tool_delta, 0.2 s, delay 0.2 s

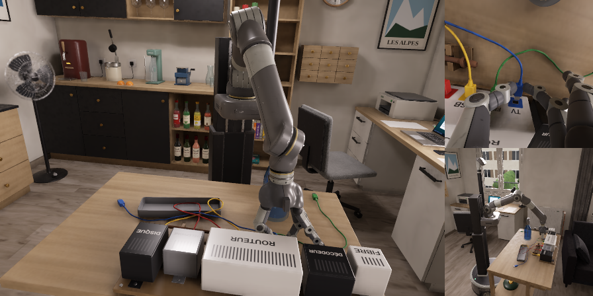R 173 500 623, 6 100 -6, 100 -6 5, 9, tips 0 -16 174, 30 95 177, 0 17 177, -30 105 172. Base. Camera 1354, 1 36 93, 100 -4 0

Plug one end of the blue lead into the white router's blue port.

R489497501499500501491t500536478i500500499m500444458r500503498 B500500500
